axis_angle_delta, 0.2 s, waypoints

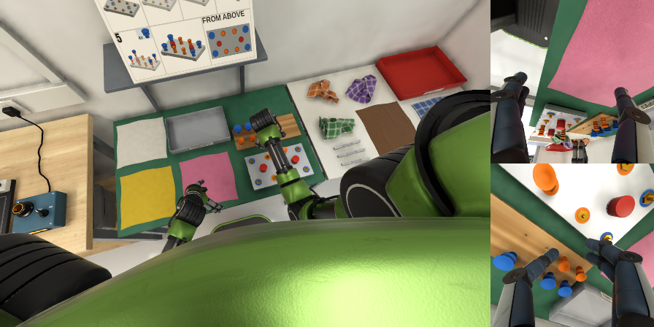R 481 -210 907, -7 6 -100, -72 69 9, 39, tips 0 -29 146, 12 28 147, -12 28 146. L 301 83 882, 12 -32 -94, 94 35 0, 126, tips 0 75 145, 12 -74 147, -12 -74 147. Base. Head -15 69. Camera 86 -14 1730, 35 -9 -93, -26 -97 0

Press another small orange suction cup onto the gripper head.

right position: 3.1 1.8 -0.2; rotation: 0.04 0.00 1.00 6.0; gripper: 4.0; thumb: 0.0 0.0 0.0; index: 0.0 0.0 0.0; middle: 0.0 0.0 0.0
left position: 0.0 0.0 0.0
base: 0.0 0.0 0.0
